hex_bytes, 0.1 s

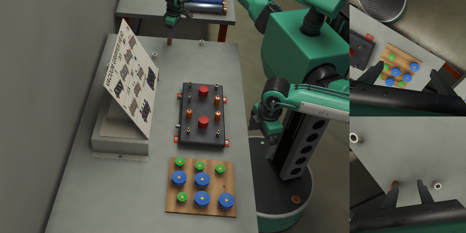R 41 1063 1595, 0 100 0, -36 0 -93, 44. L 319 887 757, 0 100 0, 28 0 -96, 110. Base. Camera 1151, 4 72 69, 100 -5 0

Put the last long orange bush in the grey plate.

79E75185280080080099B8007FB7FE800800800000800800800
